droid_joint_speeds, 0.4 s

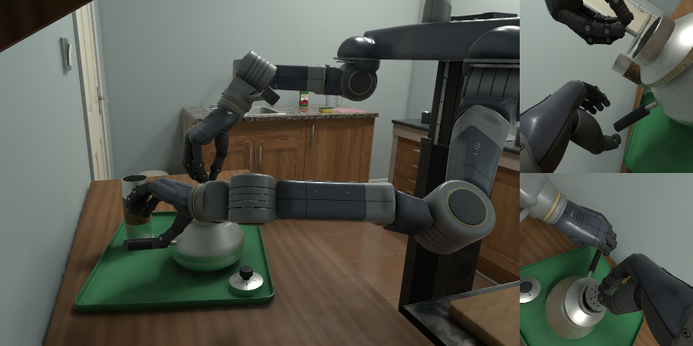R joints 21 92 -86 87 58 -75 62, 577 -25 191, 2 -1 -100, 99 13 2, 2, tips 15 38 124, 21 53 125, 4 59 125, -13 50 121, -28 52 109. L joints 23 58 -56 53 108 -43 -91, 701 36 131, 53 -40 -75, -15 82 -55, 52, tips 15 -13 124, 21 -80 125, 4 -81 126, -12 -80 122, -28 -82 109. Torso joints 565. Base. Camera 792 684 422, -41 -87 -29, -91 42 2

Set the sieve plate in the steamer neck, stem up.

[0.01, -0.09, -0.08, 0.04, -0.12, 0.07, 0.07, 1.00, 0.000, 0.000, 0.000, 0.000, 0.000, 0.000, 0.000, 0.000, 0.000, 0.000, 0.000, 0.000, 0.000, 0.000, 0.000, -0.01, -0.01, 0.01, -0.01, 0.01, 0.00, -0.02, 0.46, 0.000, 0.000, 0.000, 0.000, 0.000, 0.000, 0.000, 0.000, 0.000, 0.000, 0.000, 0.000, 0.000, 0.000, 0.000, 0.007, 0.000, 0.000, 0.000]
